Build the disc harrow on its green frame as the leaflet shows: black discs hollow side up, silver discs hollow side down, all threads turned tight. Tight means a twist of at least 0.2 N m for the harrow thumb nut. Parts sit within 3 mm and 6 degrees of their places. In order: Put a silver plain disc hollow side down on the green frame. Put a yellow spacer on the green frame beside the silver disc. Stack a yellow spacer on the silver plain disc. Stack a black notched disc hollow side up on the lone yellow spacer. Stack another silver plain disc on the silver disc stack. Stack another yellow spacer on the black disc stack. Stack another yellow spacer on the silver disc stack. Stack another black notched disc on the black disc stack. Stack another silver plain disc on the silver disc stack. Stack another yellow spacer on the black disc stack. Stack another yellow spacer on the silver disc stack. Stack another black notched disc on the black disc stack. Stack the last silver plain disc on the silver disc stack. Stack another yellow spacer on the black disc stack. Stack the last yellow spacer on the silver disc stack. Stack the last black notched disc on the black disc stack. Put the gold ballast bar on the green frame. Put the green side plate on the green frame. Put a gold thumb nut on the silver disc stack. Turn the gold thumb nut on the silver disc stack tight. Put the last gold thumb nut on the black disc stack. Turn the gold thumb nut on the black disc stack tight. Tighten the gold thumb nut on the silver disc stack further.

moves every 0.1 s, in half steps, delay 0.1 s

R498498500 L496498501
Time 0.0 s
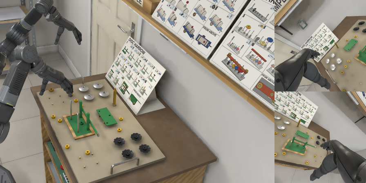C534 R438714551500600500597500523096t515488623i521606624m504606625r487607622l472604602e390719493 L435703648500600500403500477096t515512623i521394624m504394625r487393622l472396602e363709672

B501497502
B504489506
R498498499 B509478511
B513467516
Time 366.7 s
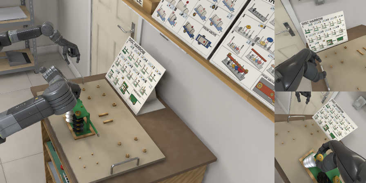C534 R445754592500600500568500573019t516532623i523565625m506567625r490541558l479540553e452683501 L437745672520590462411500454022t516479624i515427626m506457574r490460566l479461559e331721662

R501498494500552500500l500501499
R499498494498552500500r500501499l500501499
R501498494498552500500r499502499
R501498494498552500500
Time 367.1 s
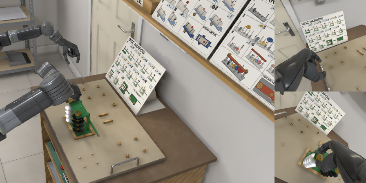C534 R445754592500600501590500543019t516532623i524564625m507567625r490542556l478541551e447680509 L437745672520590462411500454022t516479624i515427626m506457574r490460566l479461559e331721662

R498498492500552498500
R498498492500552500500e470496546
R498498492498552500500e480512544
R498498492498552500500e498540542
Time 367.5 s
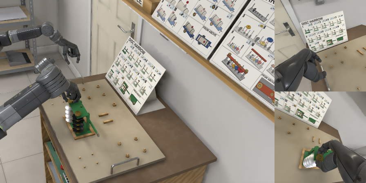C534 R446754593500600501600500506019t516532623i524564625m507567625r490543556l478542551e442679518 L437745672520590462411500454022t516479624i515427626m506457574r490460566l479461559e331721662

R498500492498552500500e505552538
R499500494499552502500e504558540
R499500494499552502500e503558536
R498500492498552500500e496552536
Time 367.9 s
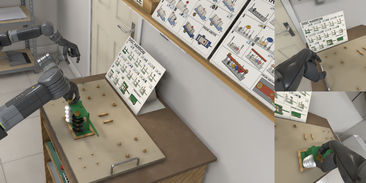C534 R446753592500600500595500468019t516531623i524563625m507566625r490543556l478542551e443688526 L437745672520590462411500454022t516479624i515427626m506457574r490460566l479461559e331721662

R496500493498548500500e489536531
R496500493498530500500
Rt500517495i499495499m499492497
hold
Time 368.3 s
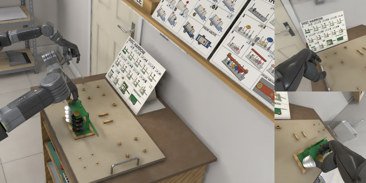C534 R446754592501600500580499440019t515530623i524562624m507565625r490543556l478542551e442695531 L437745672520590462411500454022t516479624i515427626m506457574r490460566l479461559e331721662

R499500494500500502500
R499500494
hold
R499498496500500500500
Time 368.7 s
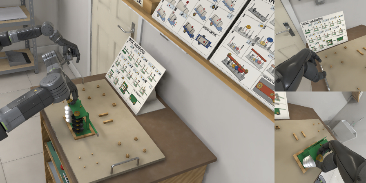C534 R446754592501600500579500439019t515530623i524563625m506565625r490543556l478542551e442695531 L437745672520590462411500454022t516479624i515427626m506457574r490460566l479461559e331721662

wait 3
Rt500513496i499496498m500494497
Rt500504499i500499499m500498499
Rt500499500i500501500m500501500
Rt500499500i500501500m500501500
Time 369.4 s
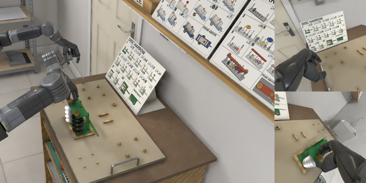C534 R446754593501600501579499439019t515530623i524563624m506566625r490543556l478542551e441695532 L437745672520590462411500454022t516479624i515427626m506457574r490460566l479461559e331721662

Rt500498500i500502500m500502500
Rt499498500i499501500m500503500
Rt499497500i499502500
hold
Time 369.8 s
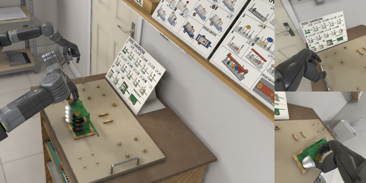C534 R446753592501600500579499439025t516527624i524567625m506568625r490543556l478542551e441695531 L437745672520590462411500454022t516479624i515427626m506457574r490460566l479461559e331721662

hold
R499500496500498500500
R498500492500488502500
R498500492500452502500
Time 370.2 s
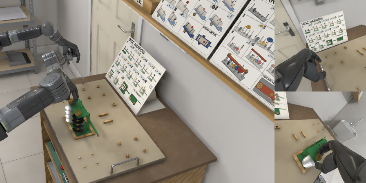C534 R446754592501600500580499439029t515525624i523569625m506570625r490543556l478542551e441695531 L437745672520590462411500454022t516479624i515427626m506457574r490460566l479461559e331721662

R499498496500418500500e533492451 Le500498500
R499498496500400500500
R500498498500396500500i501498500
R498498499500396500500e544512421
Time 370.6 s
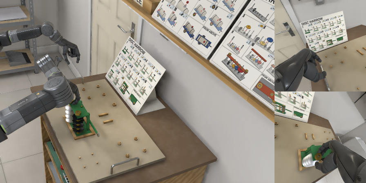C534 R445754592500600500597500478030t515525624i523569625m506570625r490543556l478542551e448694521 L437745672520590462411500454022t516479624i515427626m506457574r490460566l479461559e331721662

R498498499500398500500
R499498496500398500500i500497499
R499498496500396502500
R499500496500400502500i499497499
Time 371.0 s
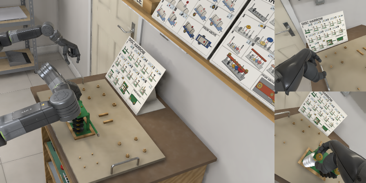C534 R445754592501600500580500561029t515525624i525569625m506570625r490543556l478542551e457696504 L437745672520590462411500454022t516479624i515427626m506457574r490460566l479461559e331721662

R499498496500406502500
R500498498502438501500
R500498498502476501500
Rm500499500
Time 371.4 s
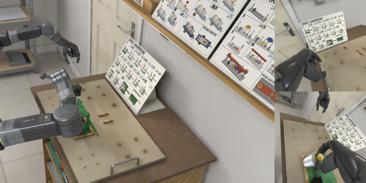C534 R445754592501600500531500595029t515525624i524567625m506570625r490543556l478542551e461703492 L437745672520590462411500454022t516479624i515427626m506457574r490460566l479461559e331721662

Ri500499500
hold
Ri500500501
hold
R501500496
hold
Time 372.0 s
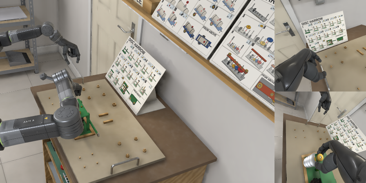C534 R445754592500600500526500597029t515525624i524567625m506570625r490543556l478542551e461704492 L437745672520590462411500454022t516479624i515427626m506457574r490460566l479461559e331721662

Ri500500499
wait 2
R504498499t500503501i500502501m499500500r500497510l501497509
R506498501500502500500m499500500
R504498501t500504500m500501500
R500498500500502500500t500505500m501500500
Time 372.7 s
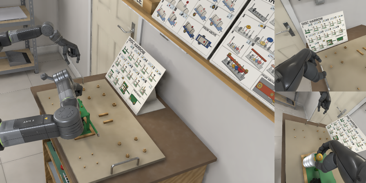C534 R446754592500600500526500597028t515526624i524569625m506570625r490541561l479539556e461704492 L437745672520590462411500454022t516479624i515427626m506457574r490460566l479461559e331721662

Rt500505500
R500498498500502500500t500499500i500498500
R500498498500504500500t501505498i499495499m500498500l500501499
R500498498500508500500t501512496i499492498m499494499r500500497l501500497
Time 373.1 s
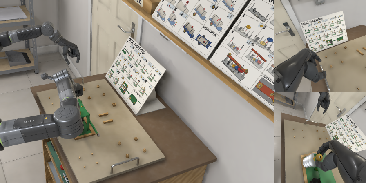C534 R446754592500600500528500596025t515529625i524569626m507570625r490540566l479539560e461704492 L437745672520590462411500454022t516479624i515427626m506457574r490460566l479461559e331721662

R500498498500524500500t502520493i498489497m499491497l501500497
R499498496500542500500r500500497l501500497
R501498496500550498500t504520494i498487497m500494498r500500497l501500497
R503498497500550498500t506518494
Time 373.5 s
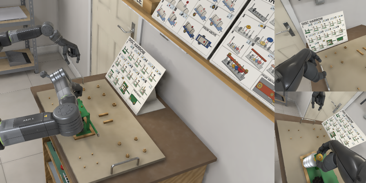C534 R446754592500600500544500590021t512532623i525568626m506566624r490540563l479539557e460702494 L437745672520590462411500454022t516479624i515427626m506457574r490460566l479461559e331721662

R501498496500486500500i497487496m500492497r500501497l500500498
Rt508518494r500501497l500500498
R501498496
Rt504518494r500501497l500501498
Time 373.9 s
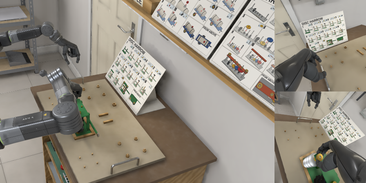C534 R446754592500600500548500588020t514532624i526568626m506566624r490541560l479539554e460702494 L437745672520590462411500454022t516479624i515427626m506457574r490460566l479461559e331721662

hold
Rt502511497i497492498m500496499r500500499
Rt500502500i500499500m500499500r500499501l500499501
Rt500499500i500501500m500501500
R500498498500500500500t501499500i500502500m500501500r500500501
Rt501498500i500503500m500502500
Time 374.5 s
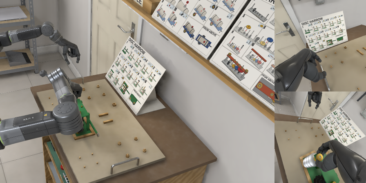C534 R446754592500600500547500588021t515531624i526568626m505567624r490541558l478539552e460702495 L437745672520590462411500454022t516479624i515427626m506457574r490460566l479461559e331721662

Rt500498500i500503500m500503500
Rt500497500i500503500m500503500
R499498496t500496500i500501500m500501500r500500501l501500501
Rt500496500i499500500r500500502l500500503
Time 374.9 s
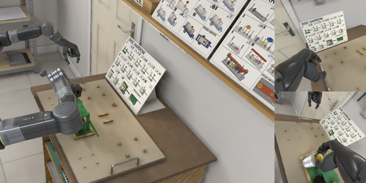C534 R446754592500600500547500589027t515528624i526571626m505569624r490541558l478539553e460702495 L437745672520590462411500454022t516479624i515427626m506457574r490460566l479461559e331721662

Rl501500503
Rr500500502l500500503
R500496498500496500500i499499500m501500501r500500502l500500503
R500496498500486500500r500500502l500500502
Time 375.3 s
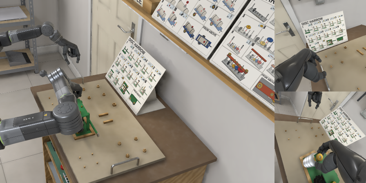C534 R446754592500600500547500589032t515524624i525572626m505570624r490541561l479539556e460702495 L437745672520590462411500454022t516479624i515427626m506457574r490460566l479461559e331721662

R500496498500470500500t500499500r500500502l501500502
R501498498502462500500r500500502
R501498498502476500500m500501500r500500502
R499498496r500500502
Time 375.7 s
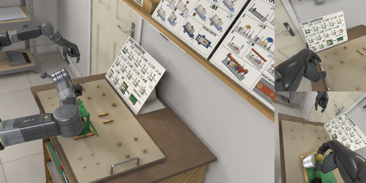C534 R446754592500600500529500596032t515524624i524571626m506570625r490541563l479539559e461704492 L437745672520590462411500454022t516479624i515427626m506457574r490460566l479461559e331721662

Rr500500502
hold
Rl500500501
hold
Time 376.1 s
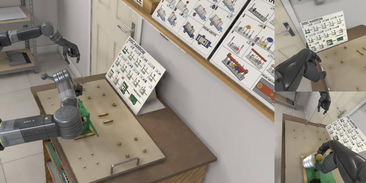C534 R446754592500600500526500597032t515523624i524571626m506571625r490541566l479539559e461704492 L437745672520590462411500454022t516479624i515427626m506457574r490460566l479461559e331721662

hold
hold
R502498500t500502501i500495500m500497500
Rt500508501i500494500m500495500
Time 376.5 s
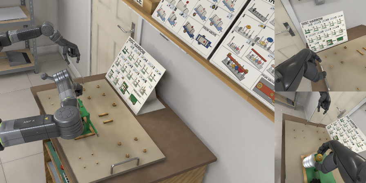C534 R446754592500600501526500597032t515523624i524571626m506571625r490541566l479539560e461704492 L437745672520590462411500454022t516479624i515427626m506457574r490460566l479461559e331721662

R500498500500502500500t500504500i500493500m500495500
Rt500506500i500493500m500495500
R500498498500502500500t500501499i500498499m500495500
Rm500495500
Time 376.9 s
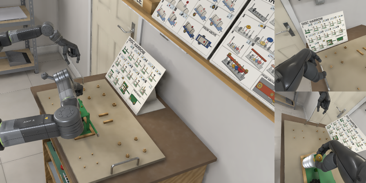C534 R447754593500600500527500596022t515527625i525564626m506565626r490541566l479539560e461704492 L437745672520590462411500454022t516479624i515427626m506457574r490460566l479461559e331721662

R499498496500504500500t501513497i498492498m500495498r500500499l500500499
R499498496500506500500t503524493i498487497m499491496r500500497l501500497
R499498496500510500500t503525492i498487496m499491495
R499498496500514500500i498486496m499490496r500500497l501501497
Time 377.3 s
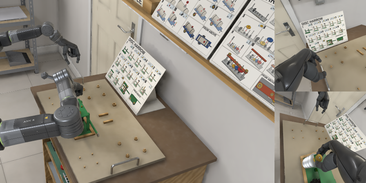C534 R447754593500600500530500596020t515528625i524563626m506564626r490541565l479539559e461704493 L437745672520590462411500454022t516479624i515427626m506457574r490460566l479461559e331721662

R500498498500516500500m500490496r500500497l501500497
R500498498500516500500
R499498496500516500500t503524492r500500497l500500498
R499498496500516500500
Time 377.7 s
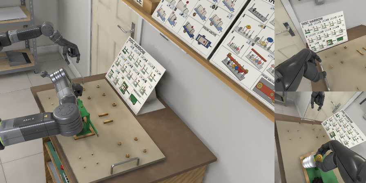C534 R447754593500600501542500591018t513529624i525562626m506563625r490540561l480539555e461703494 L437745672520590462411500454022t516479624i515427626m506457574r490460566l479461559e331721662

R500498498500516500500i497487495r500501497l500501498
R501498498500518500500t506524491l500501498
R501498496500518500500
R501498496500518500500t508526491i497487496m499488495r499501498l500501499
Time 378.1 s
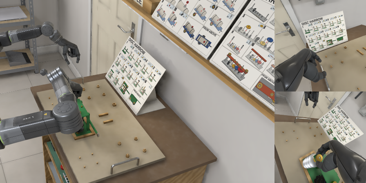C534 R446754593499600501551500586018t512529624i525561626m506563625r491541558l479540553e460701496 L437745672520590462411500454022t516479624i515427626m506457574r490460566l479461559e331721662

R501498496500516500500t508528489i496485495m499487494l500501499
R499498496500516500500t508531488i496483494m499486493r499501499
R499498496498518499500r500501499l500501499
R500498498498518499500i497482493
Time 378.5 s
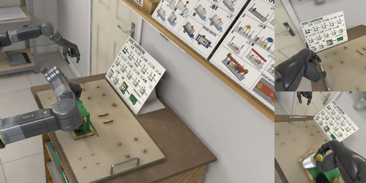C534 R446754593499600501563500578018t513530624i524562626m505563625r490542556l478541551e459700498 L437745672520590462411500454022t516479624i515427626m506457574r490460566l479461559e331721662

R501498498500516500500t508531487
R501498496500516500500
R499498496500510500500
hold
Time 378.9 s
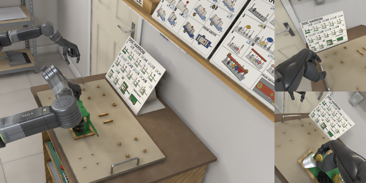C534 R447754593500600501572500570017t513530624i526561626m505563625r490543556l478542551e458699500 L437745672520590462411500454022t516479624i515427626m506457574r490460566l479461559e331721662

hold
Rt506524492i496487496m500490496
Rt502508498i499495499m500496499
Rt500499500i500501500m500501500
Rt500499500
Rt500499500i500502500m500502500
